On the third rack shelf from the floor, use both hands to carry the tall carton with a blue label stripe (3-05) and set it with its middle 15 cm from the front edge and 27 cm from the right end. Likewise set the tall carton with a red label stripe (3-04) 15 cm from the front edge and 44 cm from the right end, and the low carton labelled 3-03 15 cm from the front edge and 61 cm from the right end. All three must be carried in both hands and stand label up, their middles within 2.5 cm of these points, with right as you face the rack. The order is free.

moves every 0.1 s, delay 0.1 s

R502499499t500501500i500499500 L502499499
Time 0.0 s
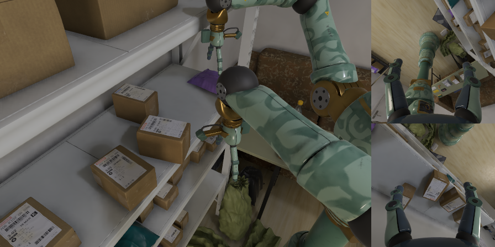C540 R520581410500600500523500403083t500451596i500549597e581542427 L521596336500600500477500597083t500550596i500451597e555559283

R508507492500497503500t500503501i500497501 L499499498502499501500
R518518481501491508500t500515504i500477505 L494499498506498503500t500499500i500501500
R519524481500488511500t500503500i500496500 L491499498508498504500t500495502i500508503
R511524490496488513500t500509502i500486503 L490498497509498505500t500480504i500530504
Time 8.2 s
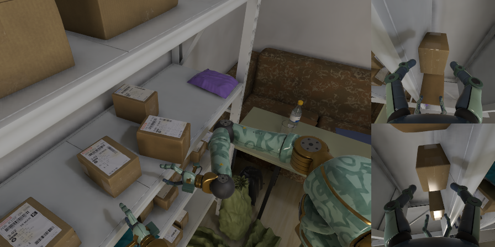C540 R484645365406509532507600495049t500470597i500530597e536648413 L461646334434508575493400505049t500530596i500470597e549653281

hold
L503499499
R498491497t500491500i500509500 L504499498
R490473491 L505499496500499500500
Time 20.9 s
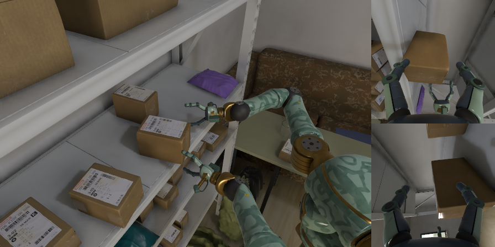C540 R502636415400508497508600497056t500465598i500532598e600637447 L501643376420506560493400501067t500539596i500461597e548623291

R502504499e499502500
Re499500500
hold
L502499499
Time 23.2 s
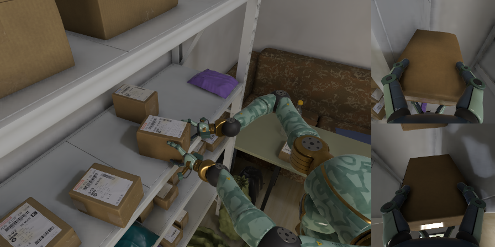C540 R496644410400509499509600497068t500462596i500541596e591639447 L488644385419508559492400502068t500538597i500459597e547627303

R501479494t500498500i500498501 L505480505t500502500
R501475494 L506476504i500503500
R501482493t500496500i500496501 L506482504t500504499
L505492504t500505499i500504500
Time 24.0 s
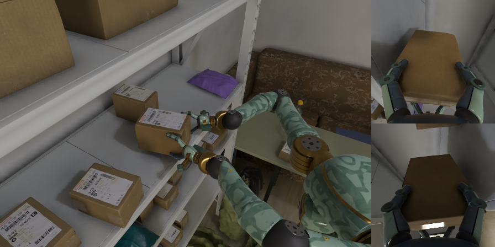C540 R496636410400509499509600497068t500461596i500540596e590638447 L488636385419508559492400502068t500538596i500460596e549621303

Rt500496500i500496502 Lt500505500
R499498492 L503499503t500505500
R496498488i500496501 L500499499500502500500i500505502
R492498483500499501500t500499500i500497501 L495499494
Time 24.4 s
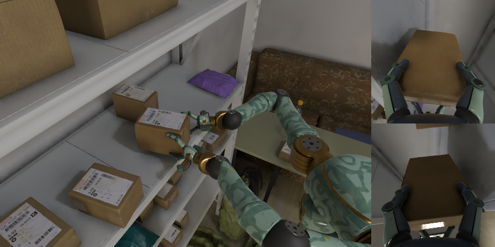C540 R495636410400509499509600497068t500460597i500539597e589638447 L487636385420508559492400503068t500540596i500461596e549621302

R487497477t500501500i500499500 L490499488
R483497473500500501500 L486499484500503500500
R481498470 L483498481i500503501
R479498467500500501500 L481498479500503500500t500499500
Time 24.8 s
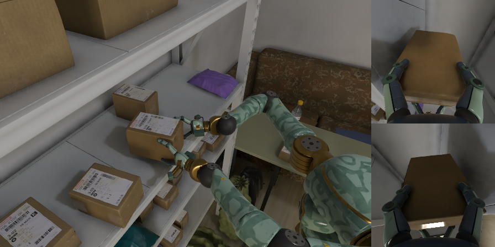C540 R488636401400509500509600497068t500462597i500541597e576639445 L479636376420509560491400503069t500540597i500460597e548623298

R479498467 L480498478500503500500i500503500
R480499468501500501500 L482500479500503501500i500503500
R484502473e468502484 L486503484500503501500
R489507479 L491507490
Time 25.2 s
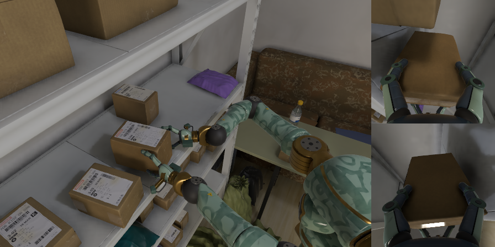C540 R479637391400508502508600497067t500463597i500542596e562641439 L470637366422508561491400503069t500538597i500459596e547626293

R495511487 L498512498
R499515493500499500500 L504515503
R501514495 L506514505
R501511494 L505511504
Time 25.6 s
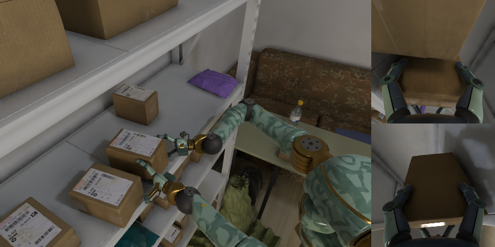C540 R477643389400509503508600496067t500463597i500541597e560642437 L468643365422508562492400503069t500538597i500459596e546632292

R501505494 L505506504
Ri500498500
hold
hold
R501499498 L503500502t500498500
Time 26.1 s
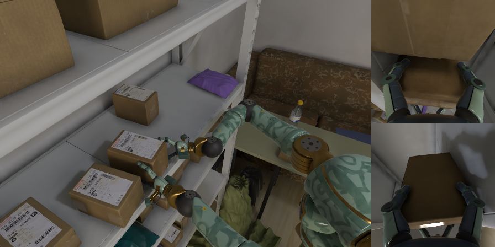C540 R478645389400508502508600497067t500460596i500539597e560643437 L468644364422508562492400503069t500541596i500461597e546634292

R502499502t500500501i500501500 L502500499t500499500i500500501
R504497506t500498500i500503500 L500498494t500501500i500497500
R505496511499500500500t500497500i500504500 L500497489t500503501i500496500
R504496514493503501500 L506497488t500503500
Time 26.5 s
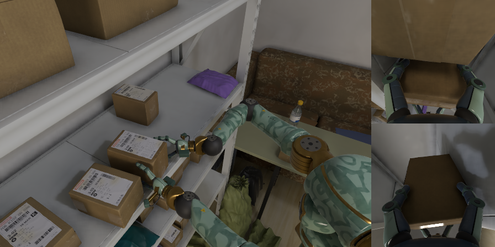C540 R478644392400508501508600496071t500459597i500541597e562642439 L467644362422508563492400503071t500541596i500459597e546634291

R502497516487506501500 L512498490t500499500i500500499
R500497518483507501500 L514498491i500501500
R500496519483507502500 L515499492
R500495519483508502500 L516499493
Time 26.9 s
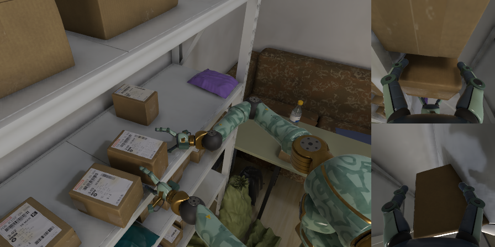C540 R478643399401507509505596474074t500457597i500542597e565642441 L472644359423508563492400503071t500541596i500459597e547632284

R500495518483508501500 L516498494500500501500
R500494518483508501500 L516499494
R500494518483508502500 L517499495
R500494518483507502500 L517499498
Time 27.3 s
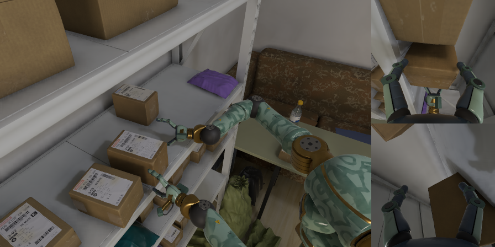C540 R477641408402509519498586450074t500457597i500542597e567641441 L479644357422508563493400503070t500540596i500459597e549632279

R500494518482507502500t500497500i500503500 L517499500501500501500
R500493518482507502500 L516499502
R500494517483508501500t500496500i500505500 L515499504
R500494518483508501500t500497500 L515498507
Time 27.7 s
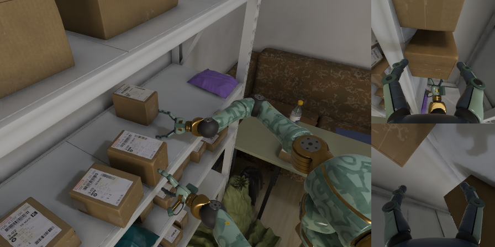C540 R477639416404512527490570430080t500454597i500546597e569641442 L485644358422507563493400502070t500540596i500459597e550631276

R500494518483507501500t500496499i500505499 L514498509
R500495518483507502500t500496499 L512498510
R500495518483508502500t500495498i500505498 L511499510
R500496518483508501500t500496498 L511499511
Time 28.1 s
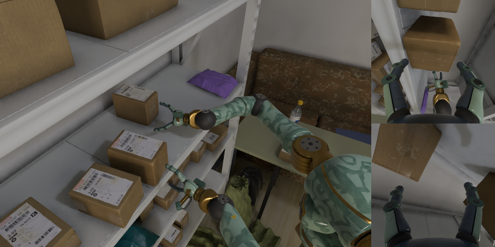C540 R476638424407518533479550416083t500449596i500550596e570640442 L489644362422507563493400503070t500540596i500459597e549630278

R500497519483507501500t500496498i500504498 L511498512501500501500
R500499519483507502500t500496498i500504498 L510498512
R500501518483508502500i500503498 L510499511
R500504517483508501500t500495497i500505497 L511498510
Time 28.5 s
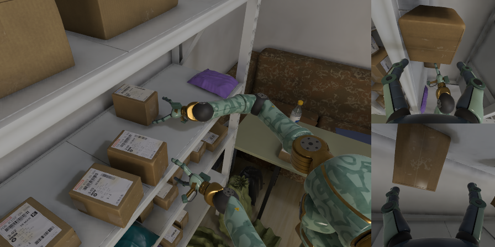C540 R475638433411525538469526409083t500445593i500555594e570639443 L493643368422506563494400502070t500540596i500459597e548630282

R500508515483507501500 L512498510
R500512511483507501500i500503498 L514498509500501501500
R501513508484507501500 L514499506
R501508503490505501500 L509499503
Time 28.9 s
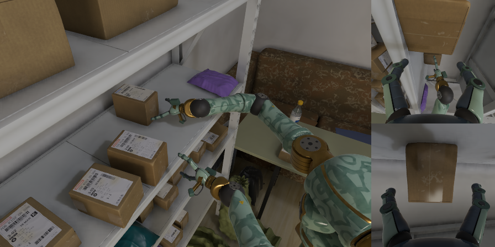C540 R475643439415534540459503409083t500441591i500558592e570640443 L498643372423505563495400502070t500540596i500459597e548630284

hold
R502500499
L502499499
R502499499
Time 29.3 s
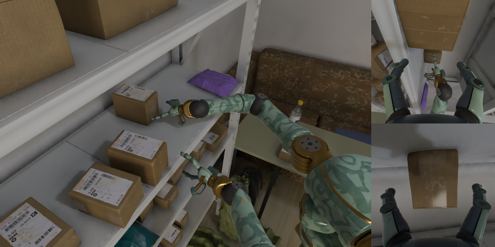C540 R475644439415534540457500410083t500441591i500559591e570640443 L499643372423505563495400502070t500540596i500459597e548630284

hold
L501499498
R502499498 L501499497
L501499497
R502498498
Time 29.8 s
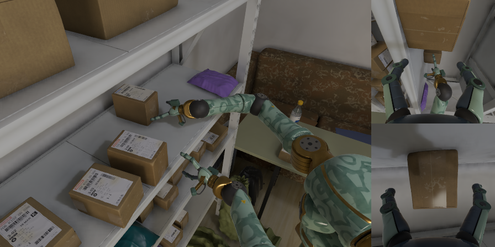C540 R475644439415534540457500410083t500441591i500559591e570640443 L498643372423505563495400502070t500540596i500459597e548630284

hold
hold
R493500503
R486501506
R487501506
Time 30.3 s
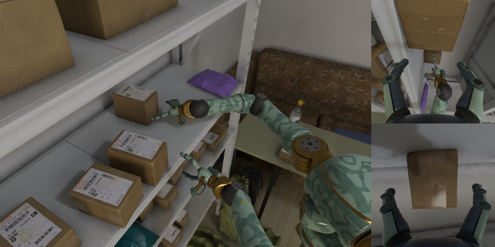C540 R473644440415534540457500410083t500441591i500559591e568640442 L499643372423505563495400502070t500540596i500459597e548630284

R491501504
R493500503
R494500502
R497499501
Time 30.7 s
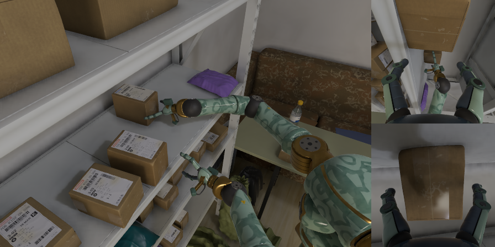C540 R468645442415534540457500410083t500441591i500559591e565641440 L498643372423505563495400502070t500540596i500459597e548630284

hold
hold
Rt500508504i500494503
hold
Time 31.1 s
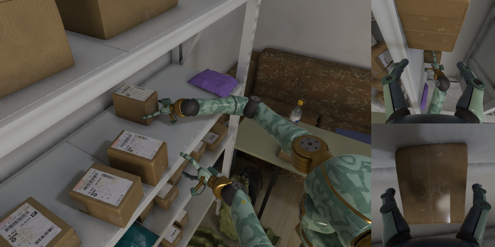C540 R467645442415534540457500410083t500442591i500558592e564641440 L498643372423505563495400502070t500540596i500459597e548630284

Ri500495503
R502499499t500503502i500497502
Ri500497502
Ri500496502
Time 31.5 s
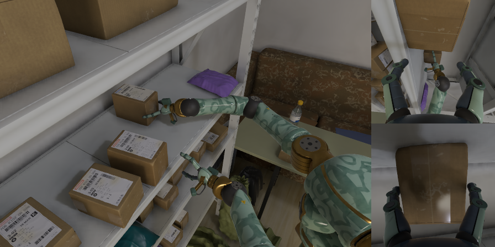C540 R467645442415534540457500410083t500448595i500553595e564641440 L498643372423505563495400502070t500540596i500459597e548630284

Rt500497498i500496502
Ri500496501
Rt500509504i500490504
Rt500529507i500460503
Rt500547502i500437488
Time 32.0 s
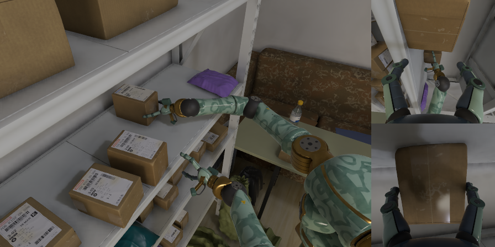C540 R467645442415534540457500410083t500448595i500548597e565641440 L498643371423505563495400502070t500540596i500459597e548630284

Rt500551498i500432479 L502499499
Rt500551495i500430476
Rt500552494
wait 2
R505499495
R508499489500499500500
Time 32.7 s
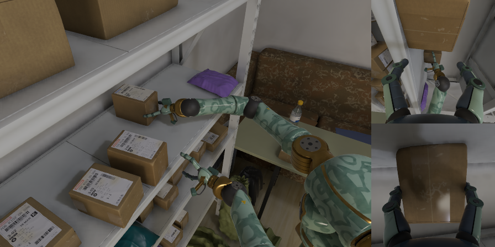C540 R467645442415534541457500410083t500450596i500546597e565641440 L498643372423505563495400502070t500540596i500459597e548630284

R513499482500498500500
R517499477500497500500
R520499474500497501500
R522499471500497501500
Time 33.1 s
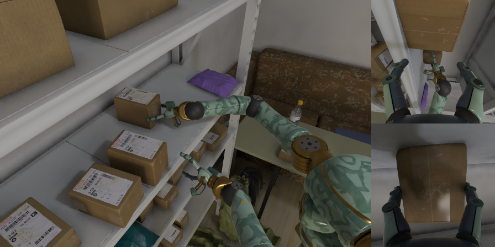C540 R472645435414534538459500409083t500450595i500546597e568641442 L498643371423505563495400502070t500540596i500459597e548630284

R522499470500497500500
R522499469500496500500
R522499470500496500500
R523499470500497500500
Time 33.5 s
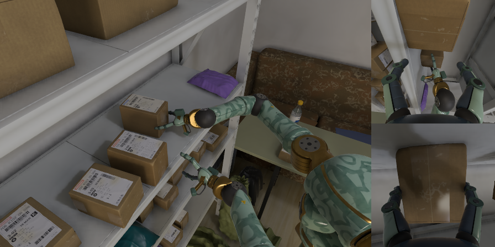C540 R481645422412534534464500407083t500450595i500546597e571640443 L498643372423505563495400502070t500540596i500459597e548630284

R522499470500497500500
R521499470500497500500
R519499474500497500500
R515499480500497500500
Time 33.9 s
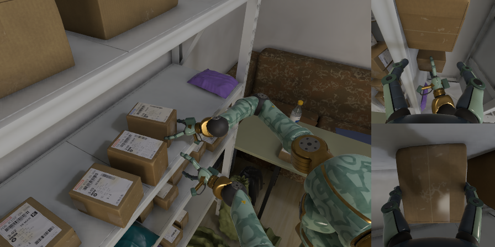C540 R490645410411534530468500405083t500450595i500546597e570640443 L498643372423505563495400502070t500540596i500459597e548630284

R509499489
hold
hold
hold
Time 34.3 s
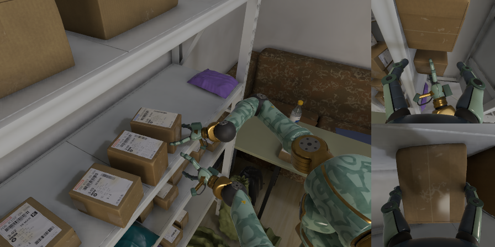C540 R492645406411534529469500405083t500449595i500547597e570640442 L498643371423505563495400502070t500540596i500459597e548630284

Rt500527504i500457499
Rt500499500i500496501
Rt500498499i500502500
Rt500496499i500504499
Rt500492495i500510495
Rt500491494i500513492
Rt500495496i500509494
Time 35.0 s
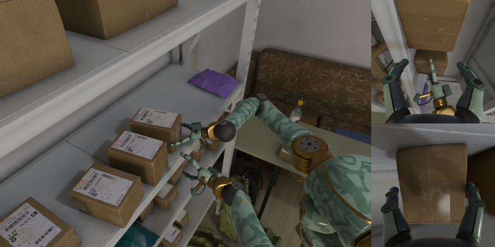C540 R492645406411534529470500405083t500441591i500556593e570640442 L499643372423505563495400502070t500540596i500459597e548630284

Rt500499499i500504497
Rt500501501i500500501
Rt500501501i500499501
R507498497t500501501
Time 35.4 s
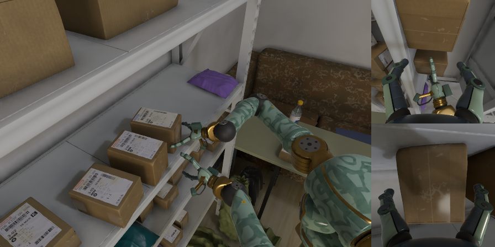C540 R492645406411534529470500405083t500440590i500560591e570640442 L498643371423505563495400502070t500540596i500459597e548630284

R516497495
R519496497504499500500 L501499501
R514497503511496500500 L499499504500499500500
R509499508516494500500t500504502i500494503 L498499506
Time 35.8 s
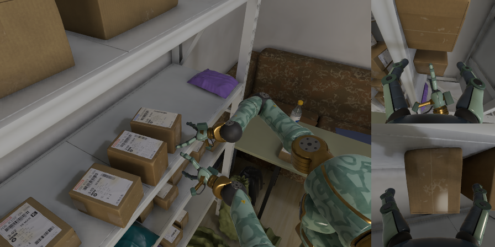C540 R498644406410532529472507404083t500440590i500559591e574639444 L498643372422505563495400502070t500540596i500459597e548630285

R507500510517493500500t500514506i500478508 L497499507
R506499510517493501500t500503502i500496502 L498498507
R506499510517493501500t500515506i500476506 L498498507
R506499511518493500500t500500501i500504499 L498499507
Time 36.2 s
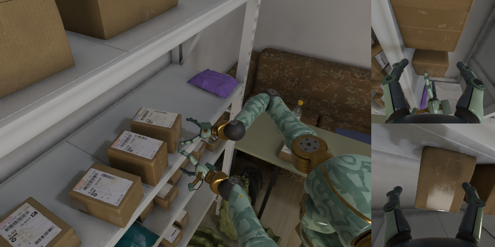C540 R500644411407525527482531407083t500449595i500547597e583636446 L496643376422505563495400502070t500540596i500459597e547630289

R505499511518493500500 L499499508500499500500
R505499511517493500500i500505499 L498499508
R505499511517493500500t500501500i500503499 L498499508
R504498511517493500500t500505502i500493502 L498499507
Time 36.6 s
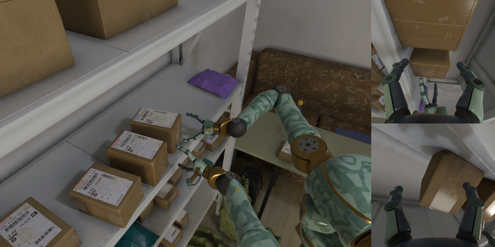C540 R501644416404519522491554416083t500450596i500547597e591633447 L495643380422505562495400502070t500540596i500459597e547630293

R503498511517494501500t500519504i500473503 L498498507
R503498511517494501500t500505500i500496500 L498498506500499501500
R503498511517493500500 L497499506
R502498511518493500500t500496497i500508497e512497499 L497499506
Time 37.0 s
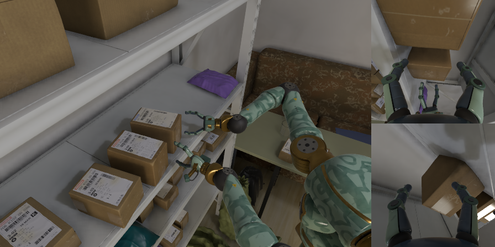C540 R502644421402513517498574432067t500459598i500537599e598629446 L493643383421505561495400502070t500540596i500459597e546630297

R501498511518493500500t500500499i500502499 L497499506
R500498511517493500500t500513502i500479500 L496498506
R499498511517493500500t500501500i500500499 L495499506501499500500
R496498509517493501500i500503499 L495499506
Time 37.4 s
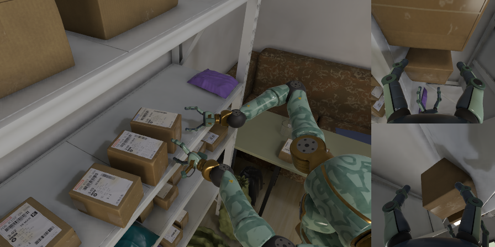C540 R501643426401510509505589454054t500465598i500530598e602627445 L491642386421505561495400501070t500540596i500459597e546631301

R493498505517493501500 L495499505
R492498500517494500500 L495499504
R492497496517494500500 L495499504
R492498492517493501500 L495499504500499500500
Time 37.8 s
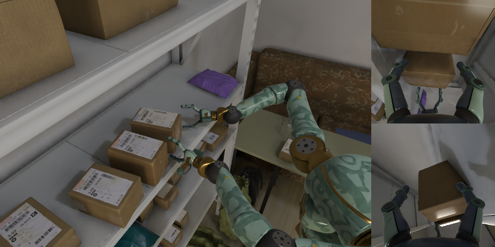C540 R497643427400509502508597478069t500459597i500539597e600626445 L488642389421505561495400501070t500540596i500459597e547632305

R493498490517493501500i500501500 L494499504
R496498492514495500500 L496499503
hold
hold
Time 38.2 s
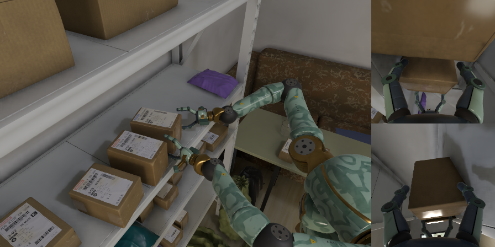C540 R495643424400509496509600498070t500459596i500540597e597625445 L485642390420505560495400501070t500540596i500459597e547632307

hold
R496503494 L499503505500501500500t500499500i500502500
R490507490 L496507511
R491505490 L497505511500501500500
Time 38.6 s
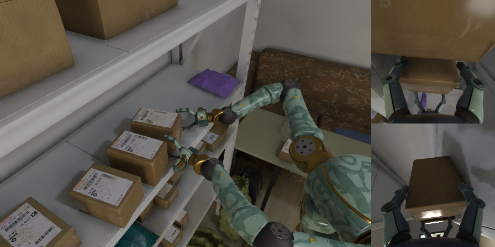C540 R493644422400508496509600497070t500459596i500540597e593627446 L484644393421505561495400501068t500540596i500460597e547634310

R497501491 L501501508t500501500i500499500
R500499491 L505499506t500501500i500499500
R501498491 L505497505
R501493493 L504493504
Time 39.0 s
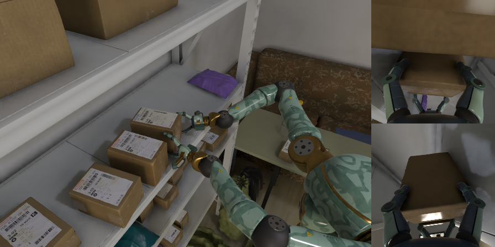C540 R491645420400508497509600497070t500460596i500540597e591627446 L484644395420505560495400501069t500539596i500459597e548635313

R500487494 L505487504
R501479495 L506479504i500502500
R502475494i500497501 L506476504t500503500
R502483494501498501500 L506483504t500504500i500504501
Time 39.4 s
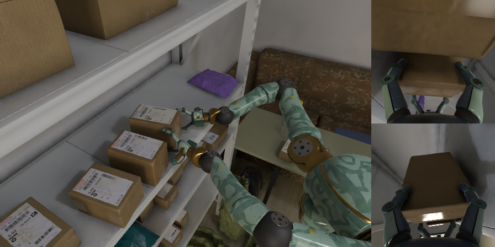C540 R491637420400509498509600497070t500461597i500543596e592624445 L484637395420505560495400501069t500538597i500458596e549629314

R501493494t500497499i500496501 Lt500504500
Rt500497499 L505498505t500505499i500504501
Ri500496501 Li500504501
Rt500497500i500496501 Lt500505499i500504501
